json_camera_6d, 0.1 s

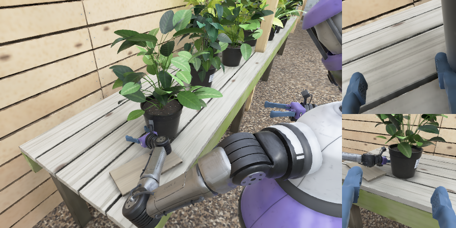R 429 -21 866, -98 -6 21, 22 -39 90, 100. L -173 100 1029, -66 -19 73, 73 -39 56, 99. Camera 720, 0 -82 -57
{"right": {"position": [0.429, -0.021, 0.866], "rotation": [-0.027, -0.920, -0.392, 0.217, -0.388, 0.896], "gripper": 0.100}, "left": {"position": [-0.173, 0.100, 1.029], "rotation": [-0.176, -0.903, -0.391, 0.732, -0.386, 0.561], "gripper": 0.099}}

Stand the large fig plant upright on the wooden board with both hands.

{"right": {"position": [0.429, -0.021, 0.866], "rotation": [-0.025, -0.920, -0.392, 0.216, -0.388, 0.896], "gripper": 0.100}, "left": {"position": [-0.172, 0.096, 1.028], "rotation": [-0.172, -0.902, -0.397, 0.738, -0.385, 0.554], "gripper": 0.100}}
